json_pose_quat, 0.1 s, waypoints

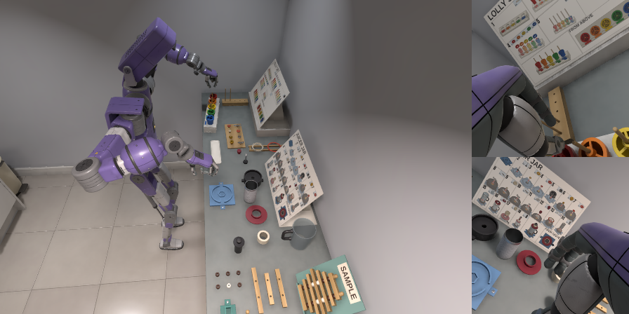R 292 -391 1192, 0 1 -100, 100 0 0, 56, tips 15 11 124, 24 82 125, 6 82 126, -10 40 66. L 362 460 1075, 4 9 -100, -99 -16 -6, 8, tips 15 -30 124, 15 -62 126, 7 -44 74, -10 -40 66. Base. Camera 310 -1147 2070, 10 69 -72, 99 -10 4
{"right": {"position": [0.292, -0.391, 1.192], "rotation": [0.001, -0.708, -0.707, -0.002], "gripper": 0.056, "thumb": [0.015, 0.011, 0.124], "index": [0.024, 0.082, 0.125], "middle": [0.006, 0.082, 0.126], "ring": [-0.010, 0.040, 0.066]}, "left": {"position": [0.362, 0.460, 1.075], "rotation": [0.048, -0.762, 0.645, 0.012], "gripper": 0.008, "thumb": [0.015, -0.030, 0.124], "index": [0.015, -0.062, 0.126], "middle": [0.007, -0.044, 0.074], "ring": [-0.010, -0.040, 0.066]}, "base": [0.000, 0.000, 0.000]}

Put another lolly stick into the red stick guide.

{"right": {"position": [0.292, -0.390, 1.192], "rotation": [0.002, -0.706, -0.708, -0.001], "ring": [-0.010, 0.040, 0.065]}, "left": {"position": [0.392, 0.482, 1.068], "rotation": [0.049, -0.799, 0.599, 0.007], "index": [0.015, -0.061, 0.126]}}
